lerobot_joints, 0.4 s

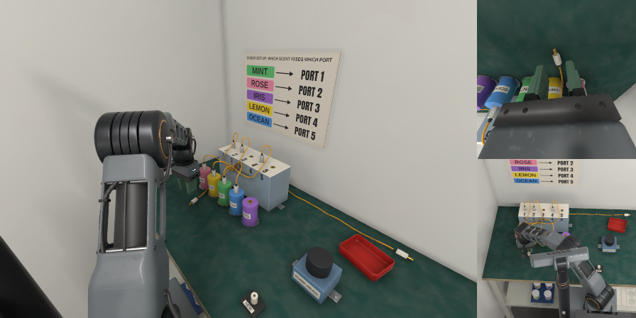R joints -55 31 87 0 63 43, 346 415 82, 0 -1 -100, -22 97 -1, 32. Torso joints 430. Base. Camera 94 -205 530, 55 69 -47, 78 -63 -2
{"j1.pos": -55.5, "j2.pos": 30.6, "j3.pos": 87.2, "j4.pos": -0.2, "j5.pos": 62.6, "j6.pos": 42.7, "grip.pos": 34, "t1.pos": 430.0, "forward.pos": 0.0, "left.pos": 0.0, "turn_left.pos": 0.0}

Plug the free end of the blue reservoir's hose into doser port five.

{"j1.pos": -55.4, "j2.pos": 32.0, "j3.pos": 89.5, "j4.pos": -0.2, "j5.pos": 58.9, "j6.pos": 38.8, "grip.pos": 34, "t1.pos": 430.0, "forward.pos": 0.0, "left.pos": 0.0, "turn_left.pos": 0.0}
